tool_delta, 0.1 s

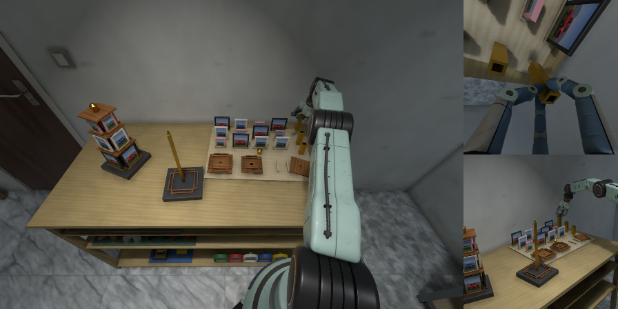R 374 628 839, 3 92 40, 7 -40 91, 13, tips 0 -4 145, 18 9 146, -17 8 146. Base. Head -34 47. Camera 764, 0 74 68, 100 0 0

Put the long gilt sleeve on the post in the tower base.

R506503485500500500487t500510494i478492488m522492488
